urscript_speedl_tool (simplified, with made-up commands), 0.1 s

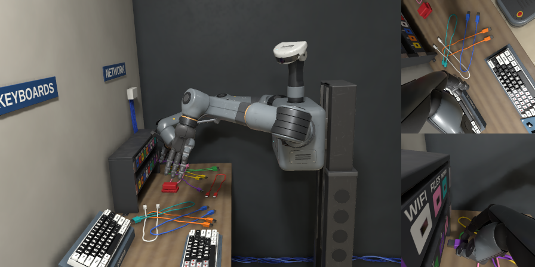R -216 566 1715, -45 86 23, 40 -3 92, 0, tips 23 35 125, 25 61 125, 6 44 75, -13 40 67. L -85 384 1085, -21 60 -77, 30 -71 -64, 96, tips 17 13 122, 29 -106 123, 6 -107 125, -18 -107 121. Base. Camera 674, -1 25 97, 100 5 0

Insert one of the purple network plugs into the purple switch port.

right: speedl(in_tool([0.023, -0.007, 0.004, 0.10, -0.05, -0.02]), a=5)
right: rq_move(255)
right: set_thumb([0.000, 0.000, 0.000])
right: set_index([0.000, 0.000, 0.000])
right: set_middle([0.000, 0.000, 0.000])
right: set_ring([0.000, 0.000, 0.000])
left: speedl(in_tool([0.000, 0.000, 0.000, 0.00, 0.00, 0.00]), a=5)
left: rq_move(0)
left: set_thumb([0.000, 0.000, 0.000])
left: set_index([0.000, 0.000, 0.000])
left: set_middle([0.000, 0.000, 0.000])
left: set_ring([0.000, 0.000, 0.000])
set_base([0.000, 0.000, 0.00])
